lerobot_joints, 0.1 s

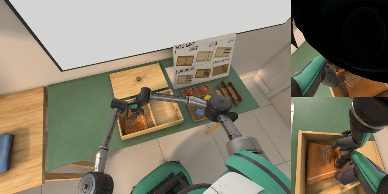R joints 72 34 -74 84 65 -74 18, 535 -112 57, -32 -19 -93, 80 48 -37, 17, tips 15 31 125, 23 62 125, 6 63 125, -10 41 64, -22 39 58. L joints 71 5 -67 59 50 -79 28, 568 -35 57, -34 13 -93, -87 32 37, 17, tips 15 -31 124, 24 -62 125, 7 -63 125, -10 -40 66, -21 -39 59. Torso joints 255. Base. Camera 247 55 909, 37 -27 -89, -57 -82 1
{"right_j1.pos": 71.7, "right_j2.pos": 34.1, "right_j3.pos": -74.5, "right_j4.pos": 84.5, "right_j5.pos": 65.2, "right_j6.pos": -74.3, "right_j7.pos": 17.6, "right_grip.pos": 17, "right_thumb_x.pos": 15.1, "right_thumb_y.pos": 30.8, "right_thumb_z.pos": 124.6, "right_index_x.pos": 23.5, "right_index_y.pos": 62.4, "right_index_z.pos": 125.3, "right_middle_x.pos": 6.4, "right_middle_y.pos": 62.6, "right_middle_z.pos": 125.1, "right_ring_x.pos": -9.9, "right_ring_y.pos": 40.8, "right_ring_z.pos": 64.1, "right_little_x.pos": -21.6, "right_little_y.pos": 39.1, "right_little_z.pos": 57.8, "left_j1.pos": 70.8, "left_j2.pos": 4.6, "left_j3.pos": -67.3, "left_j4.pos": 59.0, "left_j5.pos": 50.2, "left_j6.pos": -79.2, "left_j7.pos": 28.5, "left_grip.pos": 17, "left_thumb_x.pos": 15.1, "left_thumb_y.pos": -31.0, "left_thumb_z.pos": 124.2, "left_index_x.pos": 23.7, "left_index_y.pos": -62.3, "left_index_z.pos": 125.0, "left_middle_x.pos": 6.6, "left_middle_y.pos": -62.8, "left_middle_z.pos": 125.3, "left_ring_x.pos": -9.8, "left_ring_y.pos": -40.3, "left_ring_z.pos": 65.7, "left_little_x.pos": -21.4, "left_little_y.pos": -39.0, "left_little_z.pos": 59.5, "t1.pos": 254.8, "forward.pos": 0.0, "left.pos": 0.0, "turn_left.pos": 0.0}

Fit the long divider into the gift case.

{"right_j1.pos": 70.2, "right_j2.pos": 37.0, "right_j3.pos": -73.6, "right_j4.pos": 87.7, "right_j5.pos": 62.9, "right_j6.pos": -69.5, "right_j7.pos": 18.3, "right_grip.pos": 30, "right_thumb_x.pos": 15.0, "right_thumb_y.pos": 25.0, "right_thumb_z.pos": 124.6, "right_index_x.pos": 23.5, "right_index_y.pos": 68.9, "right_index_z.pos": 125.3, "right_middle_x.pos": 6.4, "right_middle_y.pos": 69.6, "right_middle_z.pos": 125.1, "right_ring_x.pos": -9.9, "right_ring_y.pos": 40.8, "right_ring_z.pos": 65.7, "right_little_x.pos": -21.5, "right_little_y.pos": 39.1, "right_little_z.pos": 59.4, "left_j1.pos": 69.3, "left_j2.pos": 7.4, "left_j3.pos": -67.9, "left_j4.pos": 64.7, "left_j5.pos": 46.8, "left_j6.pos": -75.9, "left_j7.pos": 31.5, "left_grip.pos": 30, "left_thumb_x.pos": 15.1, "left_thumb_y.pos": -24.0, "left_thumb_z.pos": 124.2, "left_index_x.pos": 23.5, "left_index_y.pos": -68.9, "left_index_z.pos": 125.5, "left_middle_x.pos": 6.6, "left_middle_y.pos": -68.9, "left_middle_z.pos": 125.2, "left_ring_x.pos": -9.8, "left_ring_y.pos": -40.4, "left_ring_z.pos": 66.1, "left_little_x.pos": -21.2, "left_little_y.pos": -39.1, "left_little_z.pos": 59.6, "t1.pos": 254.8, "forward.pos": 0.0, "left.pos": 0.0, "turn_left.pos": 0.0}
